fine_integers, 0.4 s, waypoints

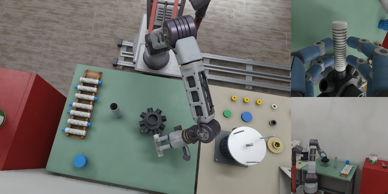R 877 101 858, 25 -59 -77, 30 -70 64, 22, tips 18 -17 145, 18 20 146, -18 20 146, -18 -18 145. Base. Camera 963 46 1804, -30 -5 -95, -17 99 0
87705,10102,85824,24012,4901,1746,2152,1802,-1745,14472,1842,2008,14613,-1842,1957,14558,-1842,-1797,14507,0,0,0

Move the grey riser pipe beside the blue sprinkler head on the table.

84513,6575,92446,26228,2310,6813,5106,1802,-3490,14628,1842,3434,14686,-1842,3472,14699,-1842,-3436,14648,9,10,-1
